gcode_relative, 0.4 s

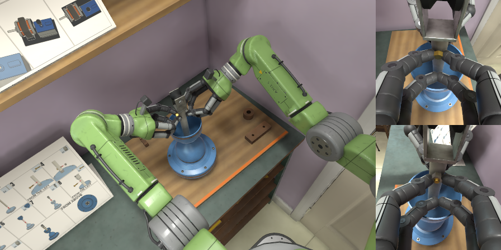R 555 -24 1155, 20 85 -49, 98 -14 16, 8, tips 18 -13 147, 18 11 147, -18 6 144, -18 -6 144. L 561 35 1155, -11 -82 -57, -99 14 -1, 6, tips 18 10 145, 18 -12 146, -18 -6 145, -18 3 145. Base. Camera 130 231 1786, 50 -28 -82, -63 -77 -12

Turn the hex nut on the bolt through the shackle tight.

T1 G91 G1 X-6.4 Y1.2 Z1.4 A4.2 B28.0 C1.1 S0.0
T1 M100 (thumb) -0.5 2.5 -0.8
T1 M100 (index) 0.0 -3.7 -1.6
T1 M100 (middle) 0.0 -3.7 -1.4
T1 M100 (ring) 0.0 3.7 -1.5
T2 G91 G1 X5.6 Y-0.4 Z1.3 A-3.4 B-23.8 C0.4 S0.0
